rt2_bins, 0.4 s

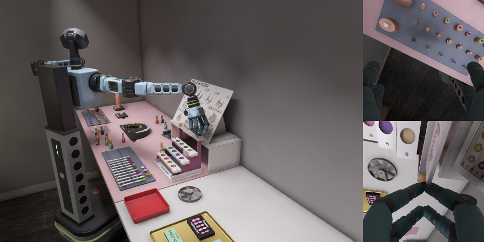R 113 -862 987, -9 -36 -93, 96 -28 1, 0, tips 18 -6 130, 19 8 132, -19 5 130, -19 -5 130. L 355 425 1014, 0 -1 -100, 0 -100 1, 112, tips 19 66 131, 19 -66 131, -19 -66 131, -19 66 131. Base. Camera -875 -1451 1458, 77 55 -33, 58 -82 -1

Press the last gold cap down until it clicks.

0 129 128 138 128 128 128 255 128 116 137 128 146 143 128 145 143 128 110 142 128 127 129 128 128 128 0 128 128 128 128 128 128 128 128 128 128 128 128 128 128 128
